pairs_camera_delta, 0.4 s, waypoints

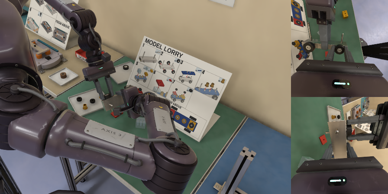R -98 8 999, -53 -11 84, -25 -93 -28, 44. L -151 -9 973, 25 93 27, -81 36 -47, 30. Base. Camera 807, 4 -74 -67

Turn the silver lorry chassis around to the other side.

R: position x=+1 y=+3 z=-1 rotation rx=+0.0 ry=-0.1 rz=-0.4 grip=-10 | L: position x=-1 y=-3 z=-1 rotation rx=+0.0 ry=+0.2 rz=-0.2 grip=+11 | base forward=+0 left=+0 turn_left=+0.0
